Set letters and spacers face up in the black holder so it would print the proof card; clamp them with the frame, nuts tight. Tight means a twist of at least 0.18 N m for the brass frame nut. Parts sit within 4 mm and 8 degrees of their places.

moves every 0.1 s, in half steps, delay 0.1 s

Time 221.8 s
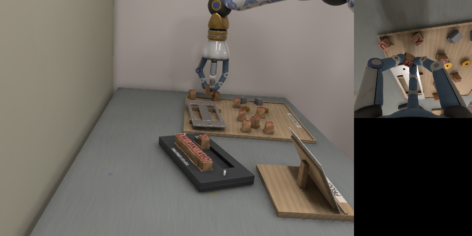C519 R531571540500600500575500433014t500473646i509504646m493504646e603489504

R486490391501562498500
R483496372500572500500
R483498366500576500500
R483498366498578499500
R482500363498580499500
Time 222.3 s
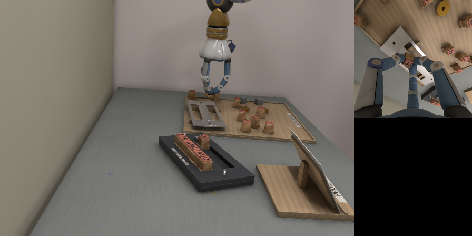C519 R527568509500600501525501403014t500473646i509504646m493504646e600476488

R481500365499580497500
R481498365501578498500
R481498365500578500500
R481500365500578500500
R480500367500578500500
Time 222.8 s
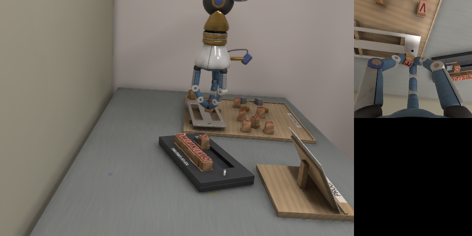C519 R522568473500600500455500411014t500473646i509504646m493504646e595471467

R482500370500578500500
R484500379500570500500
R487500398498560499500
R491502427498544499500
R495504455500528500500
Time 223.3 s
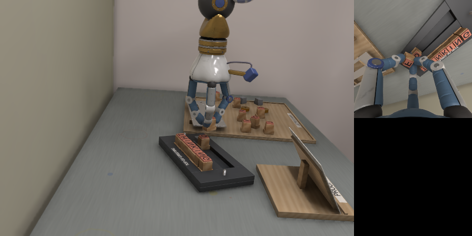C519 R518569442500600500411500454014t500473646i509504646m493504646e592472450

R496502479500514500500
R499500493
R500500500
hold
R500500500
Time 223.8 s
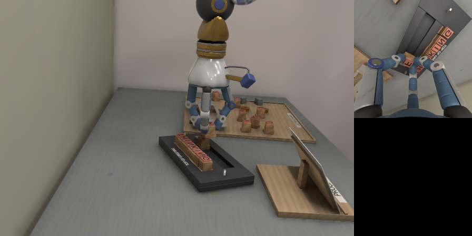C519 R518569438500600500407500462014t500473646i509504646m493504646e591473448

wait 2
R500500500497500501500
R500500500497498503500
R500506500497498503500
R500512500497498503500e499502513
R499522502
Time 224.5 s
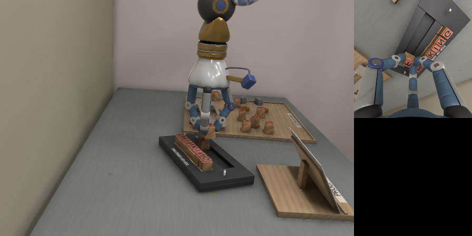C519 R517571438498600498408497461014t500473646i509504646m493504646e591473450

R499526502
R500528500
R500526500
R499520502
R499514504
